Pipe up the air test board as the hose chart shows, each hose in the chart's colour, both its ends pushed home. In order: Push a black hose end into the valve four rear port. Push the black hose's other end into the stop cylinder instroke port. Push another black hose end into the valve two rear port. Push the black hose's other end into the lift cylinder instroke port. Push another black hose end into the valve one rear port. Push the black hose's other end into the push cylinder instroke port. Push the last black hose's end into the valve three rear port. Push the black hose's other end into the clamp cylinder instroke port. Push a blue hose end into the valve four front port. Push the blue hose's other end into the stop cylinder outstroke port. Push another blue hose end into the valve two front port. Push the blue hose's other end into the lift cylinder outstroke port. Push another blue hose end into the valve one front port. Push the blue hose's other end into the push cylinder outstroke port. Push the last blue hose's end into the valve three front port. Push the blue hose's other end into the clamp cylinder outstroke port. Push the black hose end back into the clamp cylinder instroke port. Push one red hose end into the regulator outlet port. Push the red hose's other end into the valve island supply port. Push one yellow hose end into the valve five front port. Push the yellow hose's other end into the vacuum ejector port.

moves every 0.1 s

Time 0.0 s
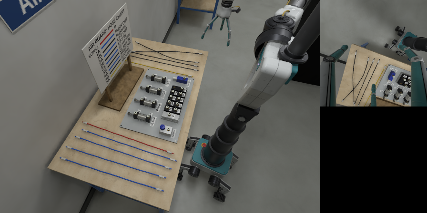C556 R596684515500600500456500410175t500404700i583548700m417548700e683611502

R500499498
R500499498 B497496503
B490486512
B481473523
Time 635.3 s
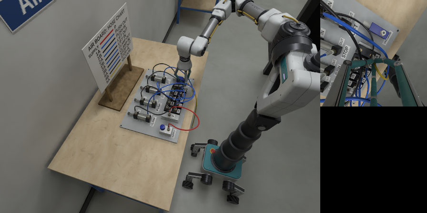C556 R540723448506600498594494467003t500495699i506505700m491506700e601622506

R496503503
R498504501
R499504500
hold
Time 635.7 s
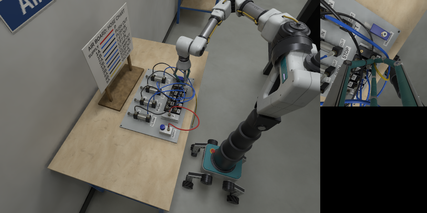C556 R539723449506600498594494467003t500495699i506505700m491506700e601622506

hold
hold
hold
hold
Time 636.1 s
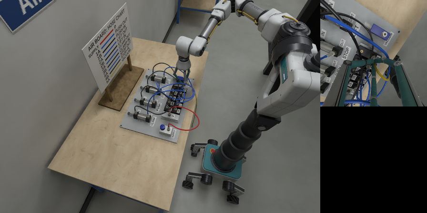C556 R539723449506600498594494467003t500495699i506505700m491506700e601622506

R500502500t500508498i488492495m513492495
R500503501t500512496i483489492m518489492
R500505501t500512495i482489491m520488491
R500507500t500512495i482488491
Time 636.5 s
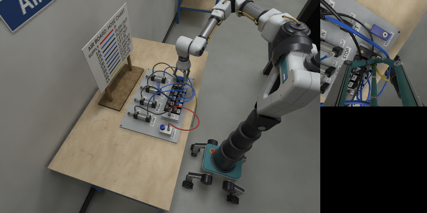C556 R539724449506600498594494467002t500496698i505504699m491507700e601622506

R501510500m520487491
R501513499
R501515499
R501515500
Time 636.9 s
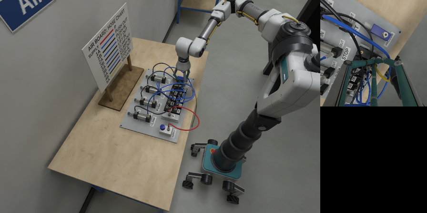C556 R538725449506600498594494467002t500496698i505504698m491507700e600623506

R501513500
hold
hold
R501508500i483489494m519487492
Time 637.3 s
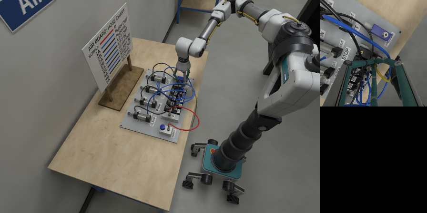C556 R538725449506600498594494467002t500496698i505504698m491507699e600623506

R501503500t500505498i489493496m513490494
R501501500t500495500i501499500m502497498
R501499499t500488502i509504502m495501500
R501497499t500487502i510505502m494502500
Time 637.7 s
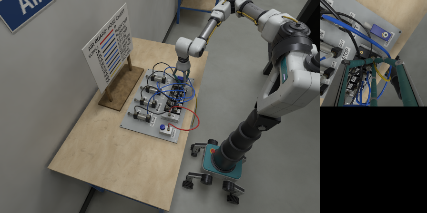C556 R539725449506600498594493467012t500488699i511506699m488507699e601623506

R500494499t500488502i509505502m494502501
R496485499t500492501i503502500
R490474499m499500500e497487499
R482460500m501500500e494480498
